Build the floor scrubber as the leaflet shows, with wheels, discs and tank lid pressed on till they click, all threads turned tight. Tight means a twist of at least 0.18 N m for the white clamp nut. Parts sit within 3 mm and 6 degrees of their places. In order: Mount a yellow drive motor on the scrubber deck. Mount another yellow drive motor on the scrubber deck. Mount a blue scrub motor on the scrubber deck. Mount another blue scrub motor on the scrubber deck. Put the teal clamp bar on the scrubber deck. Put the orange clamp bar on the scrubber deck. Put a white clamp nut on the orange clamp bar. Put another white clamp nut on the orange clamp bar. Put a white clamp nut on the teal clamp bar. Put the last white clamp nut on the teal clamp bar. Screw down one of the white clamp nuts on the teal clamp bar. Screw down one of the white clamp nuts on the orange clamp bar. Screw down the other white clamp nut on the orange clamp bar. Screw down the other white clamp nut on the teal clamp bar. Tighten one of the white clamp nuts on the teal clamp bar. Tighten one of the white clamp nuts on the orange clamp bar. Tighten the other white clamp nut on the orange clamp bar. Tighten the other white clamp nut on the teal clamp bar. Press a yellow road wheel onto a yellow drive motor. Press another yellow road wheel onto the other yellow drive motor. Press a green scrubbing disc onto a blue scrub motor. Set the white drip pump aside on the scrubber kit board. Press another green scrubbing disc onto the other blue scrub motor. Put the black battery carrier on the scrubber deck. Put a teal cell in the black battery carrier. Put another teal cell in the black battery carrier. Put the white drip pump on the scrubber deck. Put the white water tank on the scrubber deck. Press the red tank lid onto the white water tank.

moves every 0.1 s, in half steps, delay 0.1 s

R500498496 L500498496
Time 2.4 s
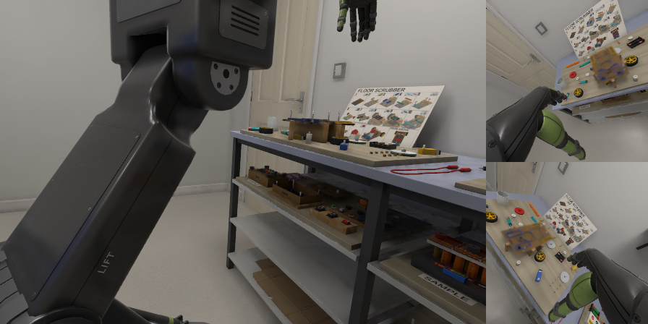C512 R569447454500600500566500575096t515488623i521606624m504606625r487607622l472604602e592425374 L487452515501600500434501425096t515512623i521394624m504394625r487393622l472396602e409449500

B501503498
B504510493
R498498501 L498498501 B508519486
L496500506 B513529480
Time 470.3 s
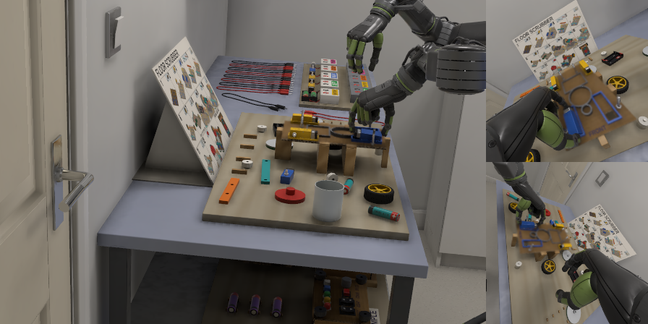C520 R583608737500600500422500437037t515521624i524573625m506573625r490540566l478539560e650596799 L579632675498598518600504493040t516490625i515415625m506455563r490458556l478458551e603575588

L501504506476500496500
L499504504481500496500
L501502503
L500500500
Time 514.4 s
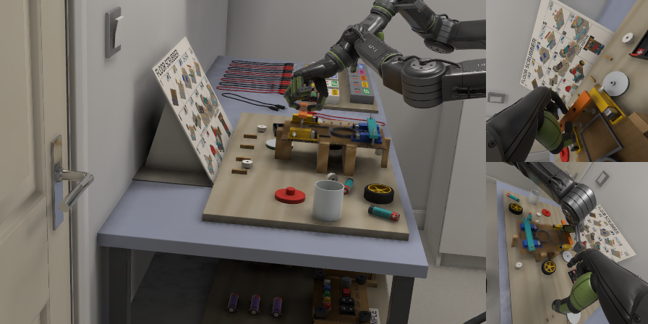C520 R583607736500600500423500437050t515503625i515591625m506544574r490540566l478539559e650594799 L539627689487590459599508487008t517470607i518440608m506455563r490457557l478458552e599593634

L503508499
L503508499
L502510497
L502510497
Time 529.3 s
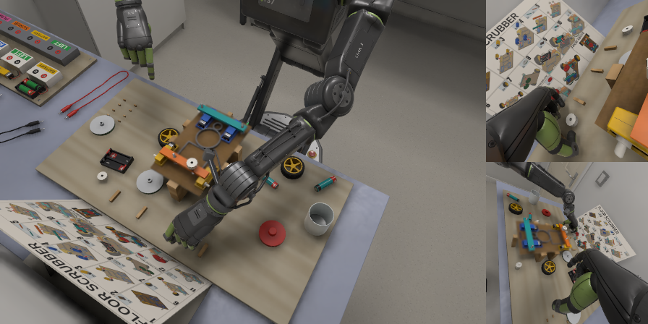C558 R445647419500600500524500403050t515503625i515591625m506544574r490540566l478539559e416633506 L473691322492600495587510548033t515487609i515420611m506456574r490460566l479461560e554640386

hold
L506496503
hold
hold
hold
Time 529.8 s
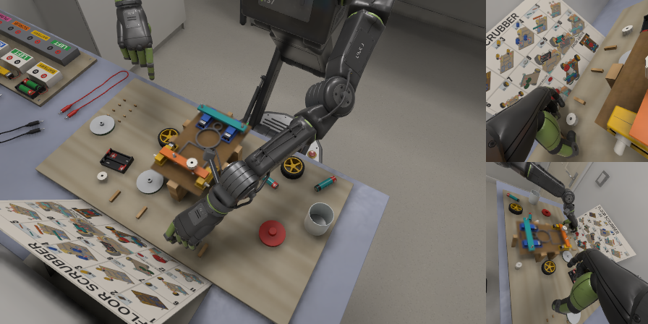C558 R445647419500600500524500403050t515503625i515591625m506544574r490540566l478539559e416633506 L474691322492600495587510548033t515487609i515420611m506456574r490460566l479461560e555641386

L504504503500500502500t501495497i501505497
L504512501
L504514501t501495498
L502512502t500495499i500504499
L502512502i500505500
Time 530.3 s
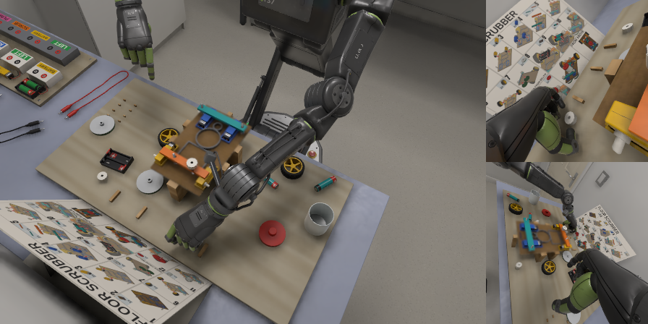C558 R445647419500600500524500403050t515503625i515591625m506544574r490540566l478539559e416633506 L474694321491599495587510548026t516482607i516424608m506456574r490460566l479461560e554641386

L504512503t500497500i500505500
L504506503t501498500i501505500
Li501505500
Lt501499500i501505500
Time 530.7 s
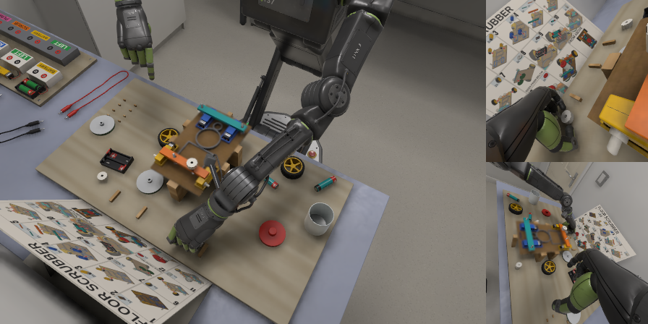C558 R445647419500600500524500403050t515503625i515591625m506544574r490540566l478539559e416633506 L473696321491599495587510548019t516478607i517430608m506456574r490460566l479461560e552642387

Lt500497500i500505500
Lt500496500i500505500
Lt500496500i500505500
Lt501496500i501505500
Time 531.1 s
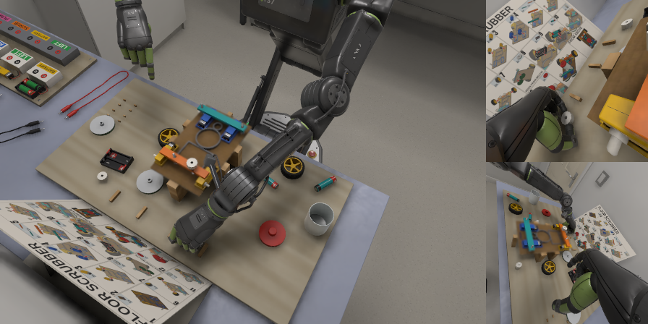C558 R445647419500600500524500403050t515503625i515591625m506544574r490540566l478539559e416633506 L473696321491599495587510548013t517475607i518436608m506456574r490460566l479461560e552642387

Lt500498499i501503498l500500499
Lt500495497i501505496m500500497r500500497l500500498
Lt500492496i501508495l501500497
Lt500493497m500500497r500500497
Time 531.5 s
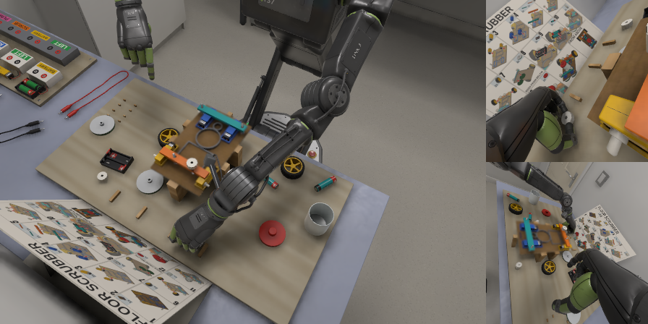C558 R445647419500600500524500403050t515503625i515591625m506544574r490540566l478539559e416633506 L473696321491599495587510548011t518473607i518437608m506456573r490460565l479461559e552642387

Lt500492497i502511496m500500497r500500497l501500497
Lm500500497r500500497
Li502511495m500500497r500500497l500500498
Lm500500497r500500497l500500498
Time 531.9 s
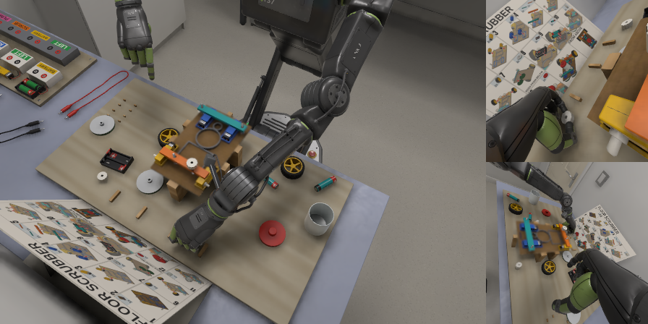C558 R445647419500600500524500403050t515503625i515591625m506544574r490540566l478539559e416633506 L473696321491599495587510548010t518472607i518437609m507456569r490460561l479461555e552642387

L504492503
L504460501m500500497r499499498l500499498
L504422501
L503392507e529462474
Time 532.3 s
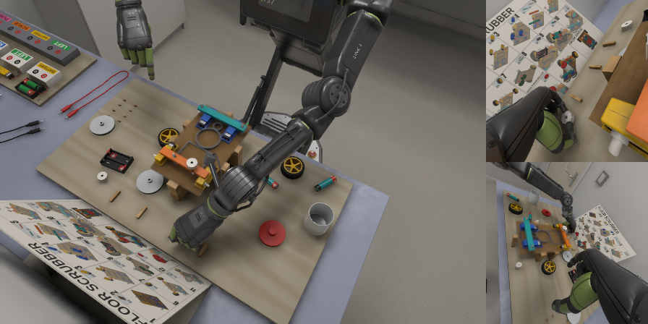C558 R445647419500600500524500403050t515503625i515591625m506544574r490540566l478539559e416633506 L473693321491599495587510548010t518472607i518437609m507456565r490460558l479461553e553641387

L499382520t499492496m500499498r500499499l500499499
L487396553
L477422589
L471448611r500499499l500499499
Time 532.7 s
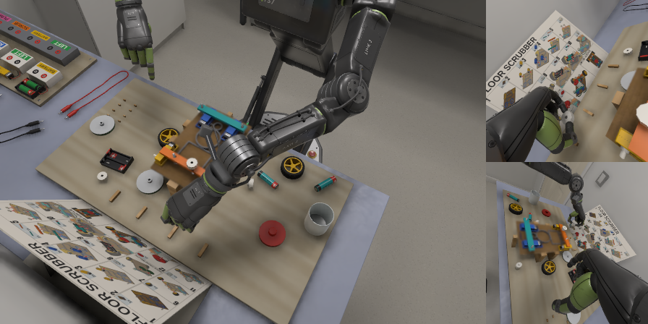C558 R445647419500600500524500403050t515503625i515591625m506544574r490540566l478539559e416633506 L472670327491599494587511548010t518472607i518437609m507455563r490459557l478459552e561635381

L468462620
L468472620
L469480612
L478502582
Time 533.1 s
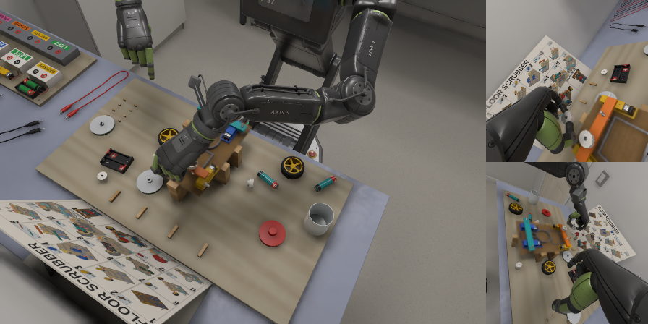C558 R445647419500600500524500403050t515503625i515591625m506544574r490540566l478539559e416633506 L465662351491599494587511549010t518472607i518437609m507455562r490458556l478458551e563636381

L488522549
L498520522
hold
L504498501
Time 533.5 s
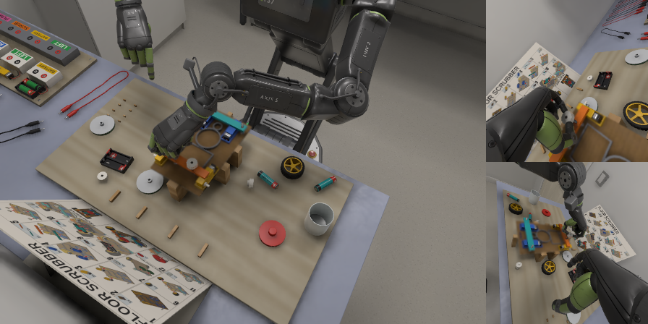C558 R445647419500600500524500403050t515503625i515591625m506544574r490540566l478539559e416633506 L462664364491599494587510549010t518472607i518437609m507455562r490458556l478458551e561639383

hold
L502498500
L502502500
L502506500502500500500
L502508500
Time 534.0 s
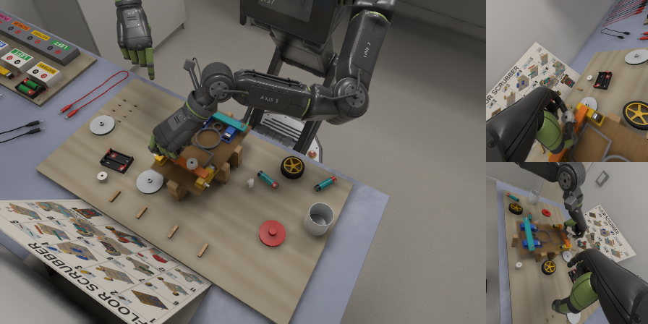C558 R445647419500600500524500403050t515503625i515591625m506544574r490540566l478539559e416633506 L462665364491599495587510548010t518472607i518437609m507455562r490458556l478458551e561639383

L502508502
L504508503
L504508503
L504498501t498493496r500499500
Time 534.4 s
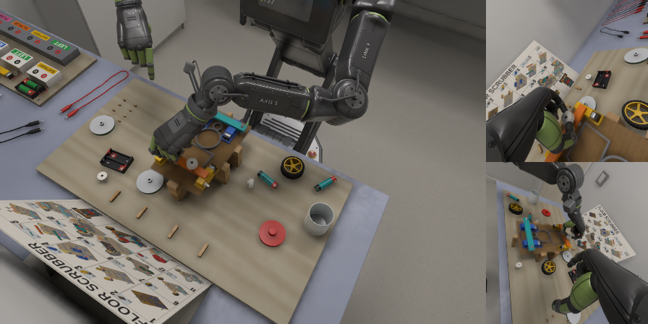C558 R445647419500600500524500403050t515503625i515591625m506544574r490540566l478539559e416633506 L462667364491599495587510549010t518472607i518437609m507455562r490458556l478458551e561641383

hold
hold
hold
hold
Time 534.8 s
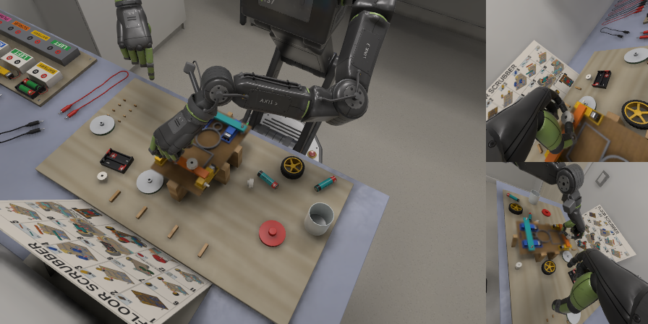C558 R445647419500600500524500403050t515503625i515591625m506544574r490540566l478539559e416633506 L462667364491600496587510549010t517472607i518437609m507455562r490457556l478458551e561641383

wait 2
L502498498
hold
L500500500
L498500500
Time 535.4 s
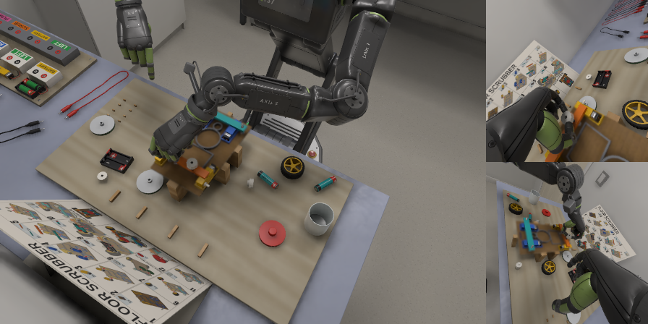C558 R445647419500600500524500403050t515503625i515591625m506544574r490540566l478539559e416633506 L462667363491600495587510549010t517472607i518437609m507455562r490457556l478458551e561641383

L502502498
L503500496
L502500498
L500500500
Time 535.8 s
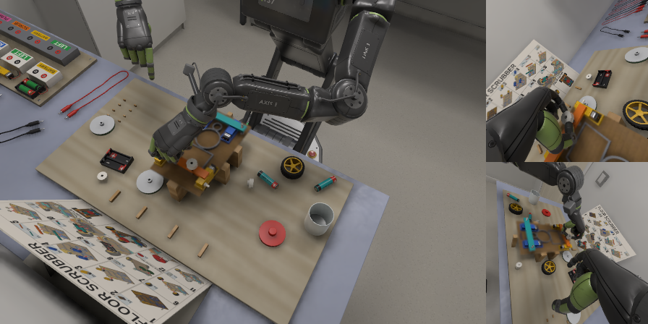C558 R445647419500600500524500403050t515503625i515591625m506544574r490540566l478539559e416633506 L461668363491600496587510549010t517472607i518437609m507455562r490457556l478458551e561641383

L502500502
L504500503
L504500503
hold
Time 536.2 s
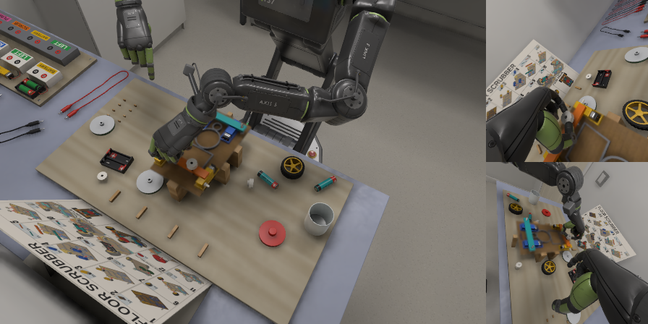C558 R445647419500600500524500403050t515503625i515591625m506544574r490540566l478539559e416633506 L461668363491600496587510549010t517472607i518437609m507455562r490457556l478458551e561641383

hold
Lt499494497i502510496
L504496501t500497499i501504499
Lt500501500i500499500
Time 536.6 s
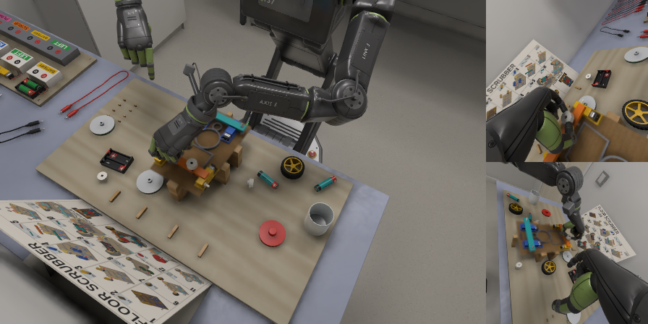C558 R445647419500600500524500403050t515503625i515591625m506544574r490540566l478539559e416633506 L461668363491600495587510549010t517472607i518437609m507455562r490457556l478458551e561641383

L504494501t500503500i500497500
L504480503t499505500i499495499
L506466503t499510499i499490498m500501504r500501502l500501503
L506462503t500505499i499492499m500501506r500502506
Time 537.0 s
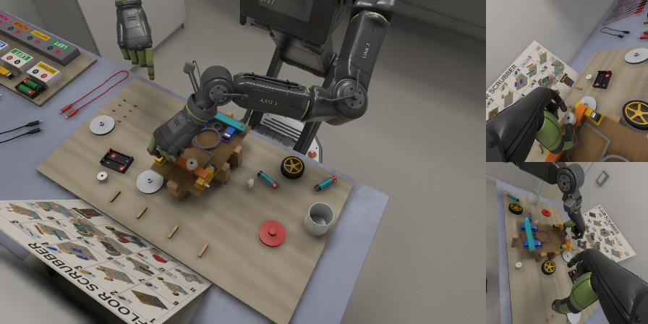C558 R445647419500600500524500403050t515503625i515591625m506544574r490540566l478539559e416633506 L462665363491599495587510549017t517476607i517432609m507455563r490457556l478458551e561640383

L506468501i499496500m500500507r500501505l501502506
L504480501t500499500m500500506r500501503l500501503
Li500501500m500500505r500500502l500500503
Lm500500504r500500502l500500502
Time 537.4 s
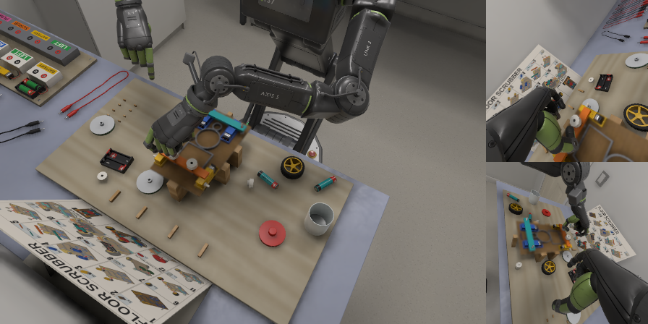C558 R445647419500600500524500403050t515503625i515591625m506544574r490540566l478539559e416633506 L462660364491600495587510549023t517480606i516426608m507456571r490459562l478460556e561638382

Lr500500502
Lr500500502
Lr500500502l501500501
hold
Lr500501501
Lr500501501l500501501
hold
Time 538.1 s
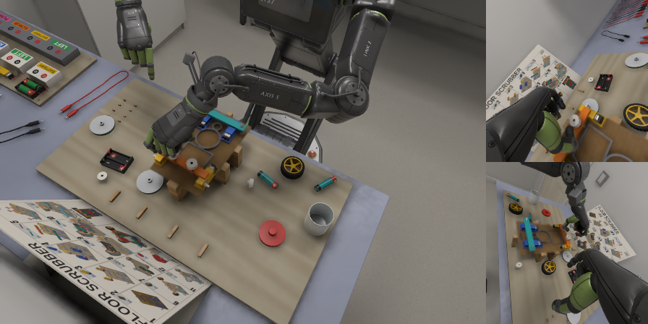C558 R445647419500600500524500403050t515503625i515591625m506544574r490540566l478539559e416633506 L462660364491600495587510549022t516479606i516427608m507456574r490460566l479461559e561638382

hold
Ri500501500
Rt500497500i500504500
Rt500491500i500510500
Rt500488499i500512499
Rt500489498i501509498
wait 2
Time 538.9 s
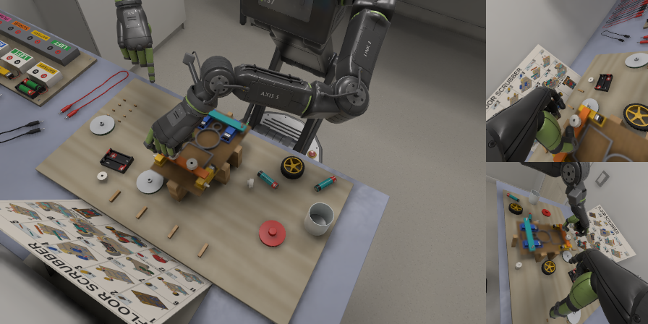C558 R445647419500600500524500403068t515491624i515604624m506544574r490540566l478539559e416633506 L462660364491600495587510549022t516479606i516427608m507456574r490460566l479461560e561638382

hold
hold
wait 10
R489516478497494506500t500508502i499496501 L538490502500504498500
R475536453494488511500t501516501i500488501 L574482504500508498500
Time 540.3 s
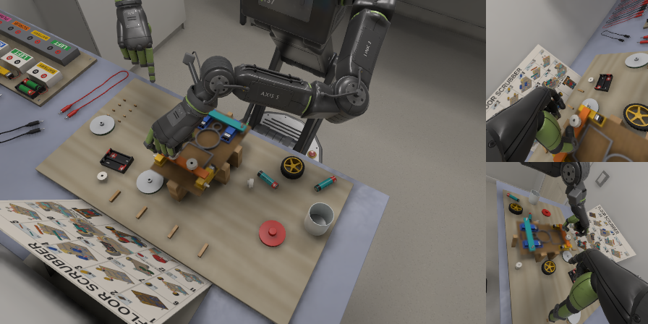C558 R444647419500600499525500403070t515488623i515602625m506544574r490540566l478539559e416633506 L463660364491600496587510548022t516479606i516427608m507456574r490460566l479461560e561638382

R467550432491482515500t500516498 L605478503503512496500
R461560420489478518500t500512494i500493497 L621474504503514496500
R455564417488478520500t500510488i500493489 L627472505503514494500
R453564417488478520500t501510485i501489482 L626472509503514494500e610484494
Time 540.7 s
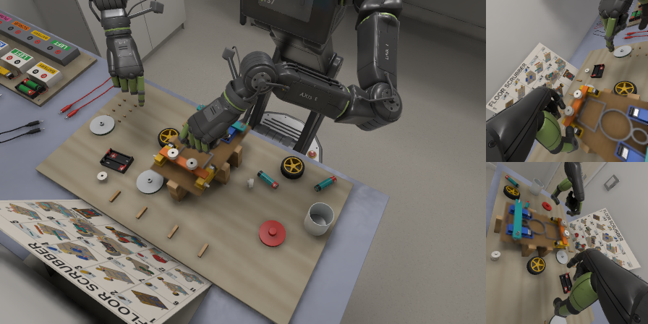C558 R435659403489599493538498408044t515507620i515588624m506544574r490540566l478539559e418638499 L485656364493600497591507541022t516479606i516427608m507456574r490460566l479461560e579639378

R451564417487476520500t501511488i501490485 L628470509503514494500e611482502
R453564417487478520500t500505494i501492492 L627470507503514494500e606486512
R453564419488478520500t500503498i500497498 L624472509503514494500e602482519
R453564417488478520500t500501500 L618472508503512494500
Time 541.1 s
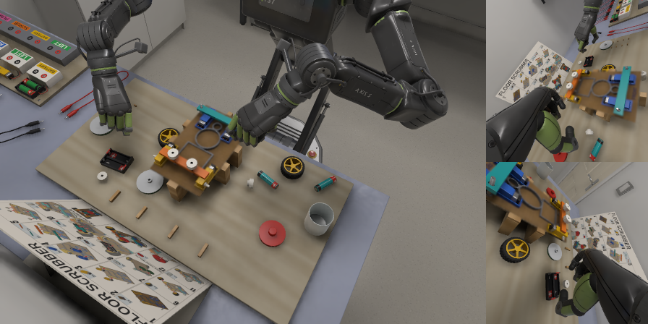C558 R424674384477596482554497416026t516518607i516575608m506544574r490540566l478539559e422643487 L513650365497600498595503531022t516479606i516427608m507456574r490460566l479461560e602636378

R453562419487478520500t500505499i500497499m500500499r500500499 L596476506503510496500
R454560423487480518500t500501500i500498500m500500501r499500500 L570484506503508496500
R463554441489484514500t501504499i501495499m500500498r500500498l501500499 L536490504
R474546459492488511500t501499500i500501500m500500501r500500501l501500501 L512494502500502498500
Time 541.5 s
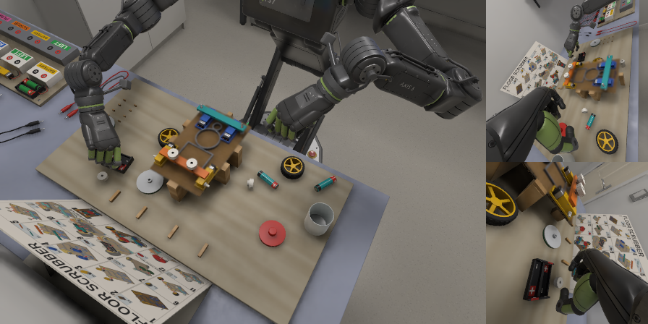C558 R414687367469590471567499426022t516521606i517572607m506544574r490540565l478539559e430645471 L531646366499600499597501525022t516479606i516427608m507456574r490460566l479461560e620632383

R485524481495494507500t500499500
hold
Ri500501501
L499498504
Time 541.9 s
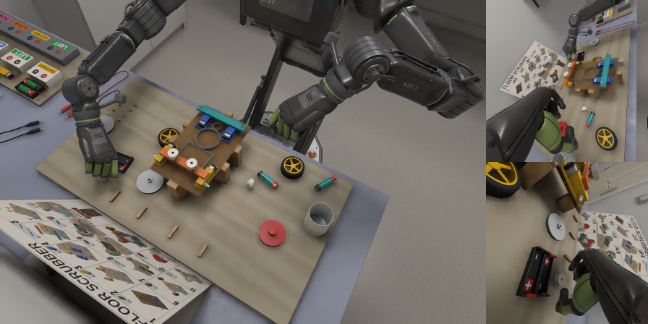C558 R411692363466588467570500428023t516521606i517573607m506544574r490540566l479539560e436645464 L531646366500600500597500524022t516479606i516427608m507456574r490460566l479461560e621632384

R502498502
hold
hold
L497498504
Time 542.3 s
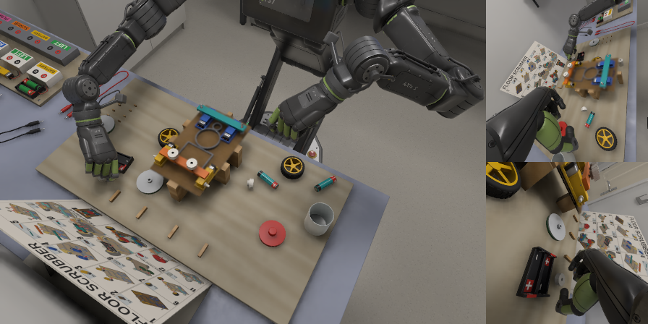C558 R411693363466588467570500428023t516520606i517574608m506544574r490540566l479539560e436645464 L531646366500600500597500524022t516479606i516427608m507456574r490460566l479461560e621632384

hold
hold
hold
R500506502
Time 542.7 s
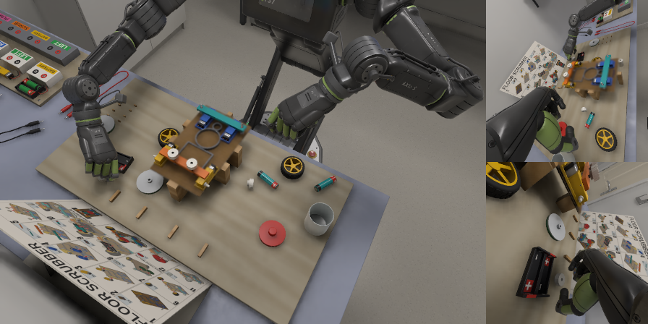C558 R412692363466588467570500428023t516520606i517574608m506544574r490540566l479539560e436645464 L531646366500600500597500524022t516479606i516427608m507456574r490460566l479461560e621632384

R500514500
R502518500
R500516500
R496512499
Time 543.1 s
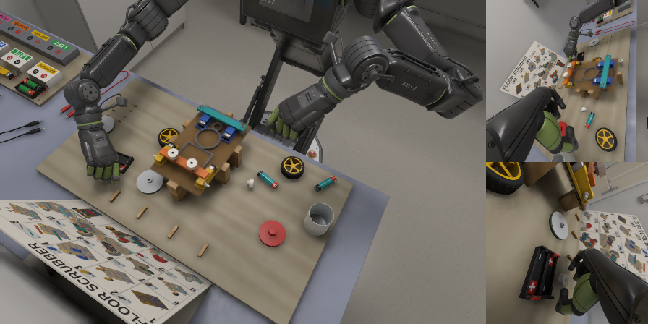C558 R411696362466588467570500428023t516520606i517574608m506544574r490540566l479539560e437645463 L531646366500600500597500524022t516479606i516427608m507456574r490460566l479461560e621632384

R494508497
R498504500
hold
hold
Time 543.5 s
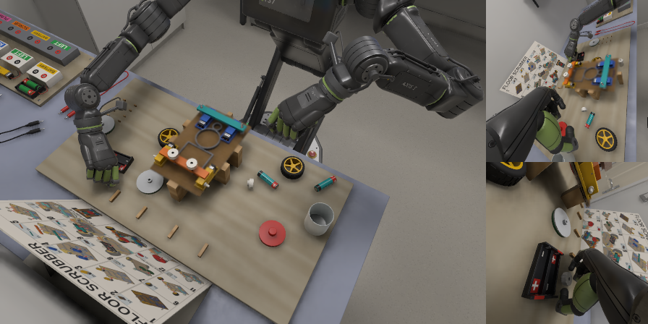C558 R411698362467588467570500428023t516520606i517574608m506544574r490540566l479539560e439645460 L531646366500600500597500524022t516479606i516427608m507456574r490460566l479461560e621632384

hold
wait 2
R501496506
hold
hold
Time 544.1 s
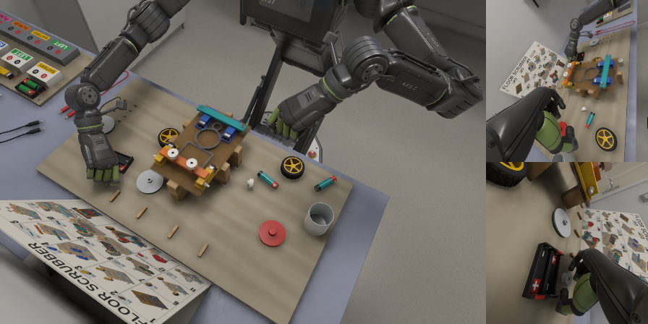C558 R411698362466588467570500428023t516520606i517574608m506544574r490540566l479539560e438645461 L531646366500600500597500524022t516479606i516427608m507456574r490460566l479461560e621632384

hold
Rt500505500i500495500
hold
Rt501504500i501495500
Rt501502500i501495500
